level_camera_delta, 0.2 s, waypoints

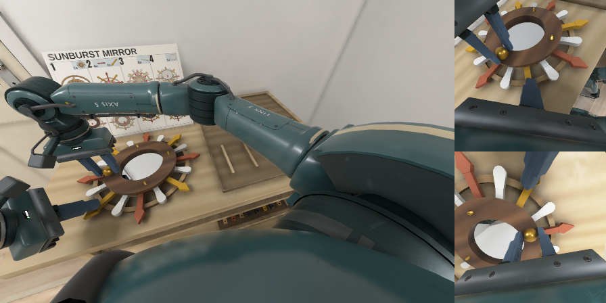R -335 338 258, 0 100 -1, -95 0 -30, 32. L -328 354 163, 33 70 64, 67 30 -68, 0. Base. Head -37 46. Camera 1190, 0 72 70, 100 0 0

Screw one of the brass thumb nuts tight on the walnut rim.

R500500500500442500500 L500503500499500500501 B500500500
